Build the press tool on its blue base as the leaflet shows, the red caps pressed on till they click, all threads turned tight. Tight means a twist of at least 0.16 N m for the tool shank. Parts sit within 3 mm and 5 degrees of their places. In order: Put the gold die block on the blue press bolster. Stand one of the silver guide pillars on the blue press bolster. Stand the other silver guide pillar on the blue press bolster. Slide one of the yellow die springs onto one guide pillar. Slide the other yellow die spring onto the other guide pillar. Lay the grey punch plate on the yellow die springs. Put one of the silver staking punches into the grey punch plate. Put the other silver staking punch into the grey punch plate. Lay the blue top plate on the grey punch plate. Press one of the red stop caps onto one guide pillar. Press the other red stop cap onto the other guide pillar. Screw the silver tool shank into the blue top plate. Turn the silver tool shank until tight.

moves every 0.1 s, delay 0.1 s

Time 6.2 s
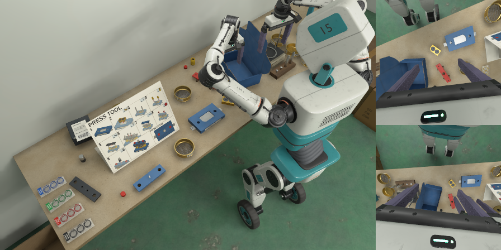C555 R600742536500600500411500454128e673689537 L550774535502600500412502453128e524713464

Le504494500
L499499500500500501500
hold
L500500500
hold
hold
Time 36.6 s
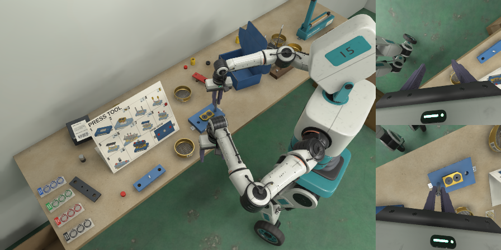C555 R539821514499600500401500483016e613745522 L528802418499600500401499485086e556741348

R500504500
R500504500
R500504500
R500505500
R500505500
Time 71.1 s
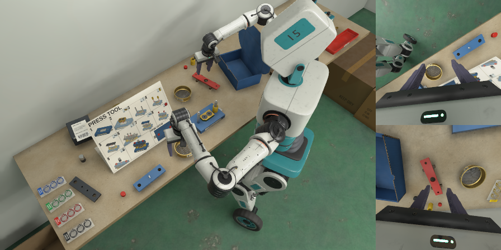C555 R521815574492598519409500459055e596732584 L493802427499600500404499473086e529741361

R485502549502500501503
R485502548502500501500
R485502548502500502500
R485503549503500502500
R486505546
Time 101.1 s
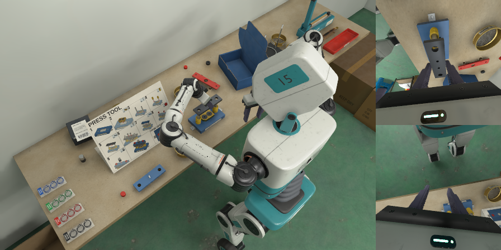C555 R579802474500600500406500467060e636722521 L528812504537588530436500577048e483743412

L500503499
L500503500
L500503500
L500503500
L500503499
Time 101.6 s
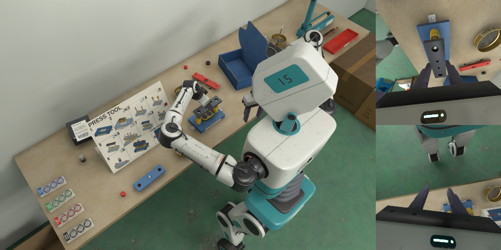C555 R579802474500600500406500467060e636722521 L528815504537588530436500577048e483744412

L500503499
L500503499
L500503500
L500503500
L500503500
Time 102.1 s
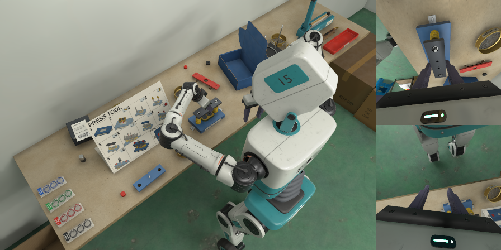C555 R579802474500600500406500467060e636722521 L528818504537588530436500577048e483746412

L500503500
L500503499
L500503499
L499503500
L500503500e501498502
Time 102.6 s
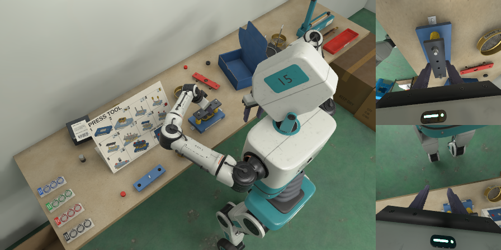C555 R579802474500600500406500467060e636722521 L528821504537588530436500577048e483747412

L500503500
L500502500
L500503499
L500503499
L500503499
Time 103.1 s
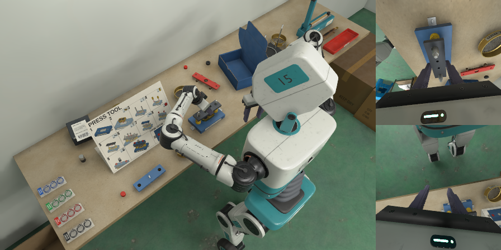C555 R579802474500600500406500467060e636721521 L528824504537588530436500577048e484748413

L500502500
hold
hold
hold
L500500500501500500516
hold
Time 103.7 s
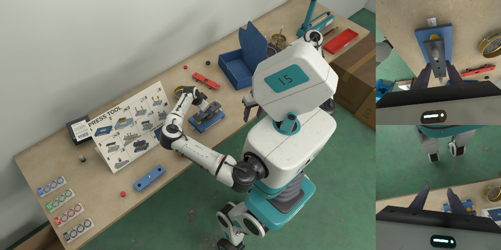C555 R579802474500600500406500467060e636721521 L528825504537588530436500577048e484749413

hold
hold
L500500499
hold
hold
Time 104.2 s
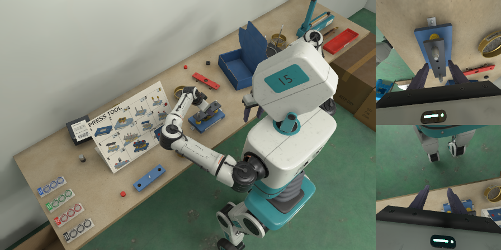C555 R579802474500600500406500467060e636721521 L528824504537588531436500577064e484749412

R509500510 L500486500
R520500521501501500496 L500471500
R529500530502502501500 L501459500499499501500
R533500535502502501494 L499455497498497502500e502471498
R535500538502502500500 L492462483496493502500e497468486
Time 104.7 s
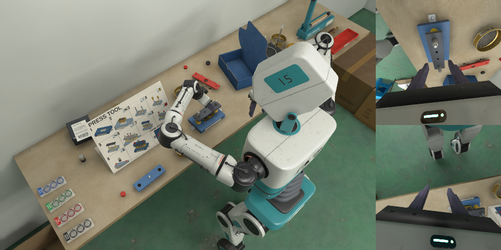C555 R589802484499600501405499469060e650725522 L528811504535588531435500576064e483743412

R536500539503502500500 L485476466494490503500
R535500539503502500497 L481489455493488503500
R534500540503502500494 L480498450492488503500
R533501542503502499500 L480501448492489503500e490487461
R532502544503502499500 L479502448492489503500e492488460
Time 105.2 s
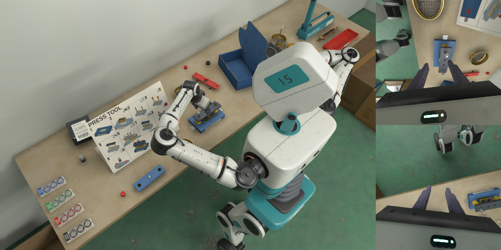C555 R610802508498600505404499472048e686742511 L517801480523594526419503559064e477729392

R530503545503502500500 L479501448493489503500e494492461
R529504546504502500497 L479501448492489503500e495495459
R526506547 L479501447492489503500e497498460
R524507548503502499500 L480502447492488503500e499500459
R522507550504502500500 L480502447492488503500e501503459
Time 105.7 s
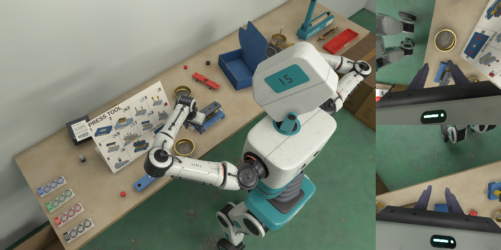C555 R624805530497600509403499475045e696750503 L507801454513597519409504542064e475726373

R520508551504502500500 L479501447492489504500e503505459
R518509551504502500500 L479501447492489503500
R515510551503502500496 L479501448492489503500
R514510551503502500500 L480501448492489503500
R514510552504502500495 L481501451492489503500
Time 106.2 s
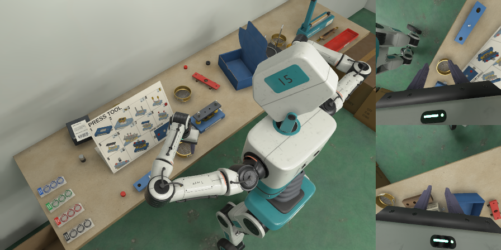C555 R635811560497599513402500479045e695750504 L495802423504600507402502518064e478733344

R514510552504502500500 L484501458493491503500
R513510552504502500500 L488501468494493502500
R513511553504502501500e480491515 L493501482
R513512551504502501500e477491518 L497500494
R510515543e477494516
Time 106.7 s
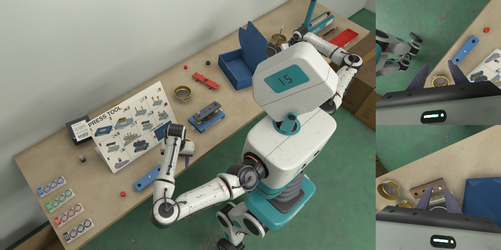C555 R644817588496598518401499483040e686746512 L489802408500600500400500508064e481740334

R507521531503501500500
R503520518
R500516507
R499509502
R499505501
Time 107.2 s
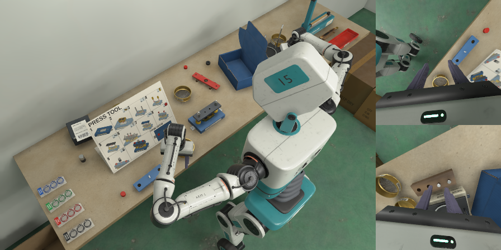C555 R646826596497598520401500484040e680746516 L489802408500600500400500508064e481740334

hold
hold
hold
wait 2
R500508501500500500489
R500516501
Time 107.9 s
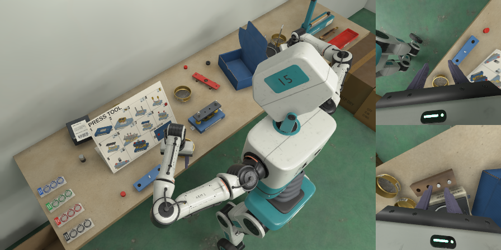C555 R646827597496598521401500484040e679747516 L489802408500600500400500508064e481740334

R500518500
R500515500
R500508500500500500500
hold
hold
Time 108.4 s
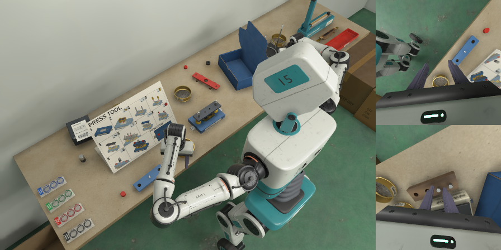C555 R646834597497598520401500484029e678748517 L489802408500600500400500508064e481740334

R500500500500500500472
hold
hold
hold
hold
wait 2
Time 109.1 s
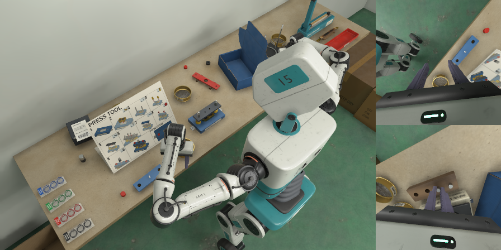C555 R646834597497598520401500484013e678748517 L489802408500600500400500508064e481740334

hold
R499486500
R499472500
R500460499
R499455496
R496460482
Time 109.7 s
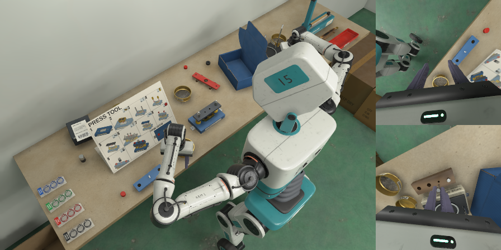C555 R645821596496598521401500484013e680746516 L489802408500600500400500508064e481740334

R492470467
R490481456
R488489451
R487493450
R487496449
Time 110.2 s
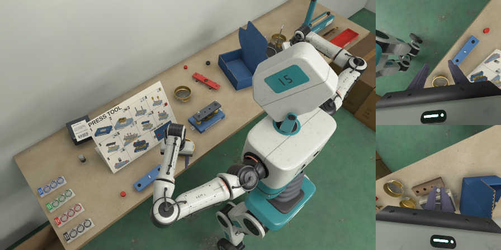C555 R640808576497598522401500484013e692748507 L489802408500600500400500508064e481740334

R487496449
R487496449
R487496449
R487496449
R485496449
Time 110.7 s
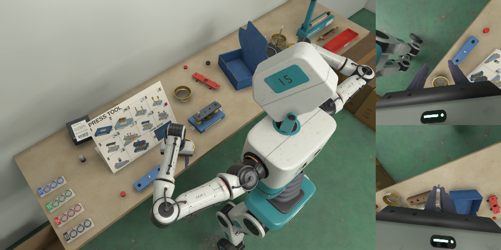C555 R633805548497598522401500484013e700753499 L489802408500600500400500508064e481740334

R482496450e499502500
R477497452 Le500498501
R472497455
R466498459
R461498464
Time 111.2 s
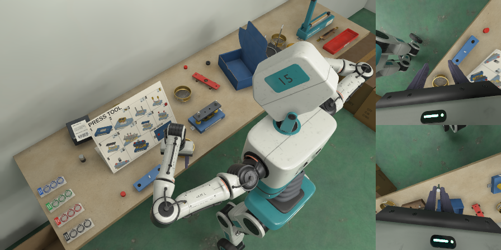C555 R619802521497598522401501484013e695748504 L489802408500600500400500508064e481739334

R456498471e457467533
R452499477e448464531
R450499483e443467526
R448501487e441474521
R447501492e442479515
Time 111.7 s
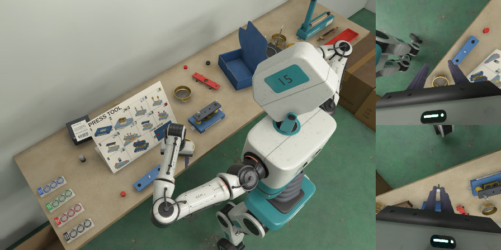C555 R596801510498598521401501484013e672733518 L489802408500600499400500508064e481740334

R447501495e442483509
R447501497
R446501497
R446501496
R446501496
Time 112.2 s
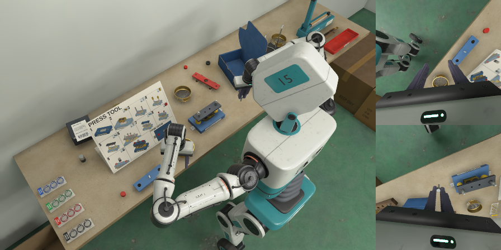C555 R567801509498598521401501484013e641725523 L489802408500600499400500508064e481739334

R447502497
R446502497e453500489
R446502497e455501486
R449505497
R462516497
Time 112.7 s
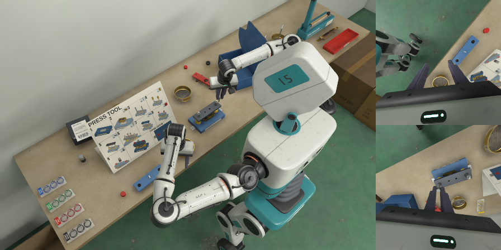C555 R538801507498598520401501484013e613725518 L489802408500600499400500508064e481739334

R478526498
R490525499
R497518499
R499511499
R500505500
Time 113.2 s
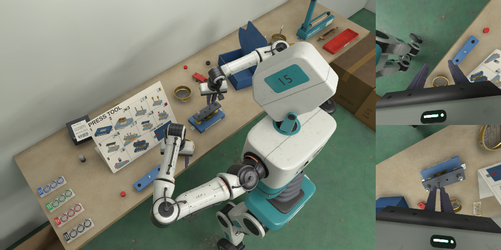C555 R530812507497598521401500484013e603731515 L489802408500600500400500508064e481740334

R500502500
hold
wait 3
R500501499
R500502499
R500504500
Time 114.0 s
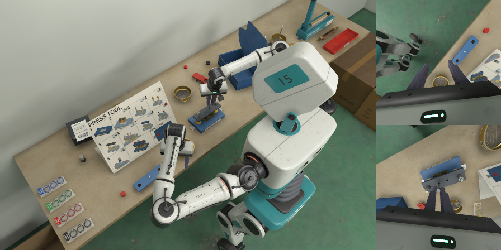C555 R530813507497598520401500484013e603732515 L489802408500600500400500508064e481740334

R500505500
R500505500
R500505500
R500505500
R500506500
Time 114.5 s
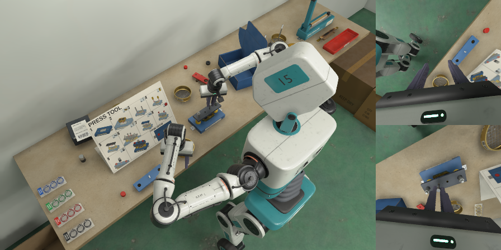C555 R530815507497598520401500484013e602733515 L489802408500600500400500508064e481740334

R500506500
R500505500
R500505500
R500506500
R500506499
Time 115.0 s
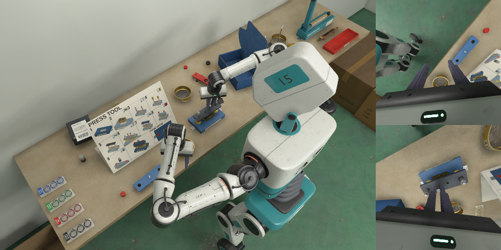C555 R530818507497598521401500484013e602734515 L489802408500600500400500508064e481740334

R500505499
R500505499
R500505500
R500505500
R500505500
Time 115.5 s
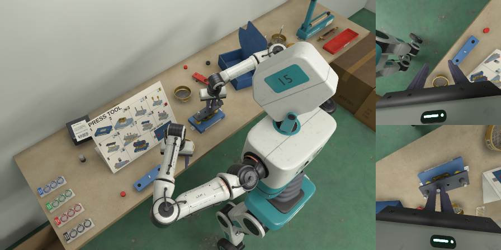C555 R530821507497598521401500484013e601736515 L489802408500600500400500508064e481740334

R500504500
hold
hold
R500501500
R500500500500500500511
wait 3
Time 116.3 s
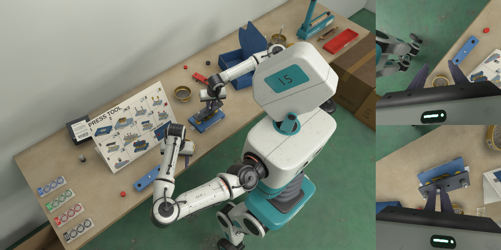C555 R530822507497598521401500484013e601737515 L489802408500600500400500508064e481740334

hold
hold
R500486500
R503473500
R515467503
R530469506499500500503e531479510
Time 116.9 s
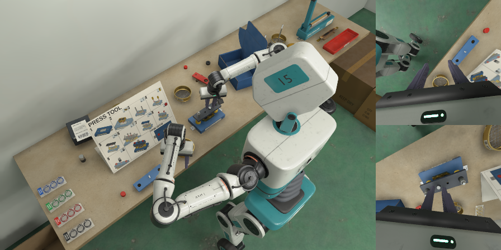C555 R531815507497598521401500484024e605732516 L489802408500600500400500508064e481740334

R540473509
R546477510
R547479510500500499500
R547479510
R548479510
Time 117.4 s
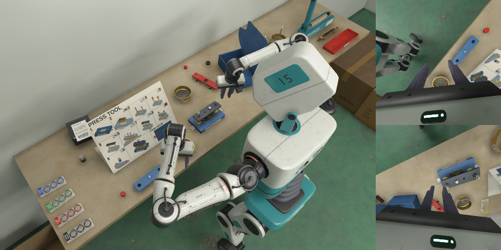C555 R554800512496598520401499483027e631724522 L489802408501600500400501508064e481739334

R548480510500500499503
R547480510e550497497
R547479511
R547480513
R547481516500500499503
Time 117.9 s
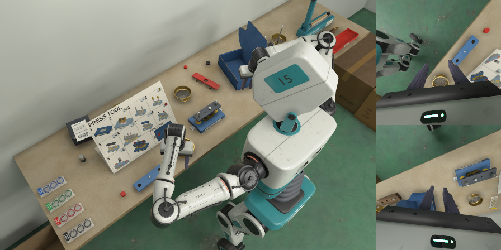C555 R578790517495598521401499483030e654724521 L489802408501600500400501508064e481740334

R546483521
R544484525
R541486530
R539489534
R536491538
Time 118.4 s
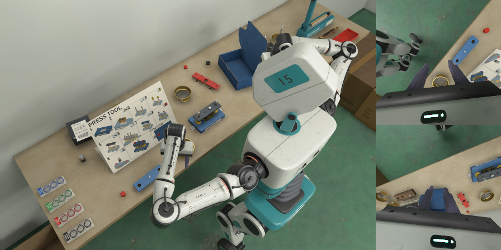C555 R602781529495598520402499483033e678733515 L489802408500600500400501508064e481740334

R533493542500501499503e516509491
R530496545
R527497547
R525499548
R523500549
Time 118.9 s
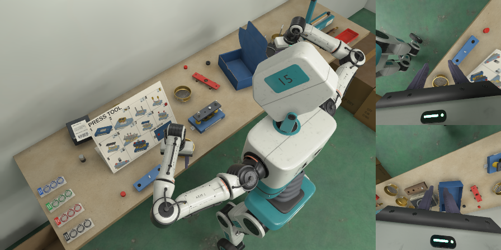C555 R620777551495598519401499483036e687739510 L489802408500600500400500508064e481740334

R522501549
R521502549
R521507549
R520515546501500499503e489494506
R517528538
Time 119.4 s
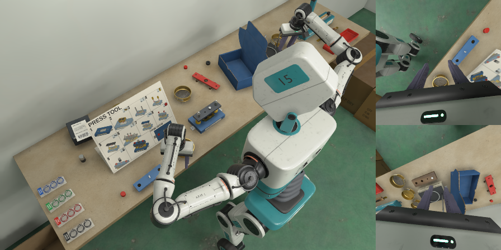C555 R633779580496598519401499483036e681737514 L489802408500600500400500508064e481740334

R512539529
R507548517
R503551508
R501553503
R501553501
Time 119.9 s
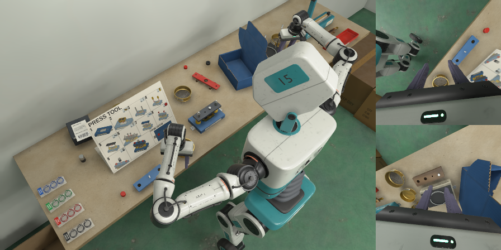C555 R638803591497598519401500483039e681743515 L489802408500600500400500508064e481740334

R500548500
R500541499
R500530499
R500519500
R500510501
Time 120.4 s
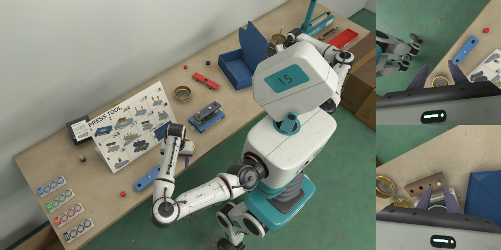C555 R638824590497598520401500484039e681747515 L489802408500600500400500508064e481740334

R500504500
R500501500
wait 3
R500500500
hold
hold
R500508500501500500489
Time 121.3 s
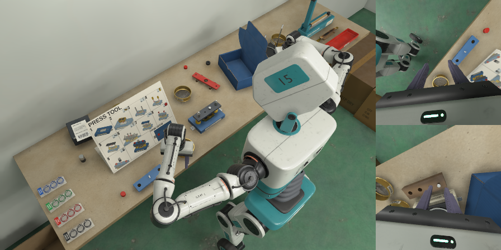C555 R638827591496598520401500483039e681747515 L489802408500600500400500508064e481739334

R500516499501501500500
R500517499e497500501
R499514500
R500507501
hold
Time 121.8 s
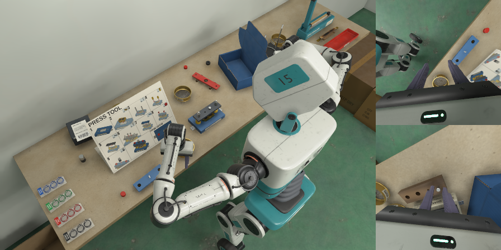C555 R638834591497598521401500484028e680748516 L489802408500600500400500508064e481739334

R500500500
R500500499500500500472
hold
R500500500
hold
hold
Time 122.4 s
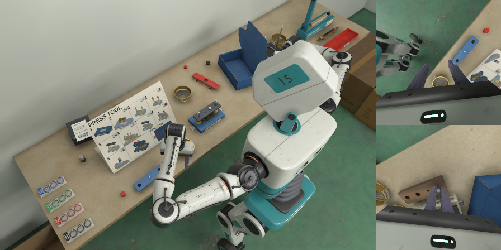C555 R638834590497598521401500484013e680748516 L489802408500600500400500508064e481739334

hold
R500486500
R500471500
R500459499
R499455494
R495461479
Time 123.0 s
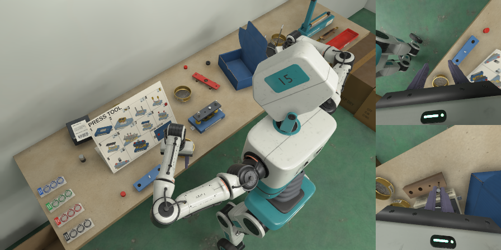C555 R638823590496598521401500484013e682746515 L489802408500600500400500508064e481739334

R491472463
R489484454
R488493450
R487497448
R487499447
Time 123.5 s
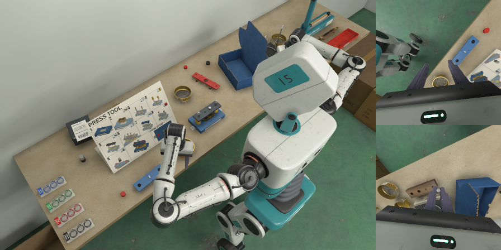C555 R633809571497598522401500484013e692748507 L489802408500600500400500508064e481739334

R487499447
R487499447
R487499447
R486499448
R483499449
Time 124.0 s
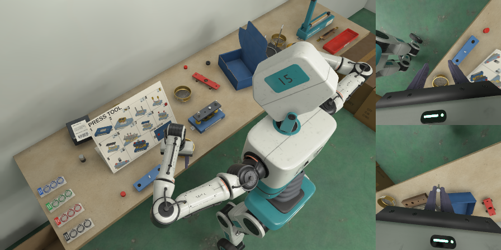C555 R626808542497597522401500484013e698751501 L489802408500600500400500508064e481739334

R480499450
R474500452
R468500456e469481526
R462500462e457472532
R457499468e446467532
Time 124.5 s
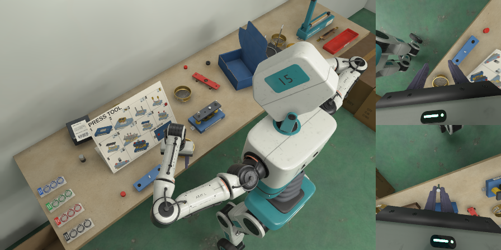C555 R613807516497598522401500484013e690746509 L489802408500600500400500508064e481739334

R452500474
R449500481499499501500
R447501487
R446501491
R446501494
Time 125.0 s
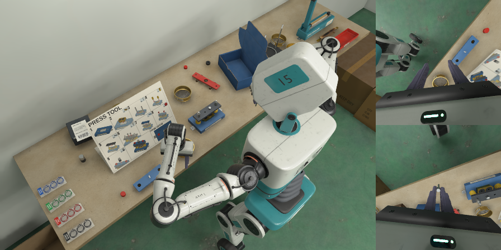C555 R587806504497598522401501484013e656731523 L489802408500600499400500508064e481740334

R446501496e445492499
R445501497
R445501497
R445501497
R445501497
